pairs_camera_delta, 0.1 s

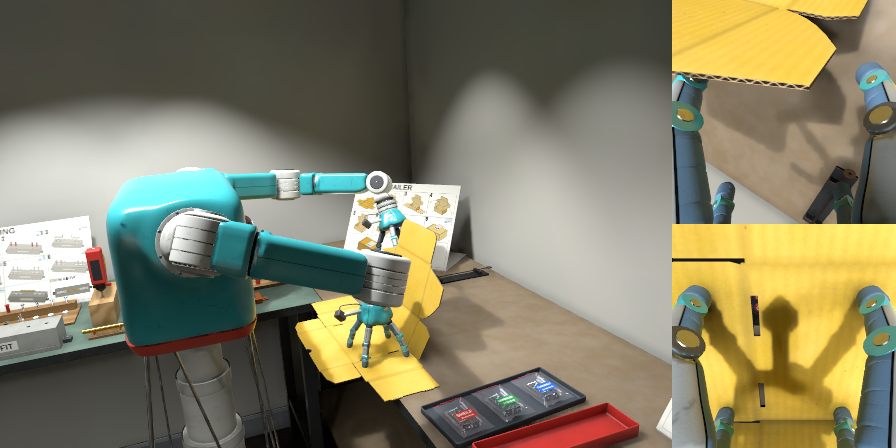R 100 302 1282, 8 96 26, 44 -27 86, 126, tips 0 -73 123, 73 0 123, 0 73 123, -73 0 123. L 192 82 1526, 30 94 -13, -91 33 26, 126, tips 0 73 123, 74 0 122, 0 -73 123, -73 0 123. Base. Camera 1461, -8 -96 -26

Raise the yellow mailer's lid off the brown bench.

R: position x=+1 y=+13 z=+2 rotation rx=-0.2 ry=+0.5 rz=-0.3 grip=-7 thumb thumb_x=+0 thumb_y=+6 thumb_z=+2 index index_x=-3 index_y=+0 index_z=+2 middle middle_x=+0 middle_y=-1 middle_z=+0 ring ring_x=+3 ring_y=+0 ring_z=+2 | L: position x=-42 y=+0 z=-13 rotation rx=-1.6 ry=-0.9 rz=+5.0 thumb thumb_x=+0 thumb_y=+1 thumb_z=+0 index index_x=+2 index_y=+0 index_z=-1 | base forward=+0 left=+0 turn_left=+0.0
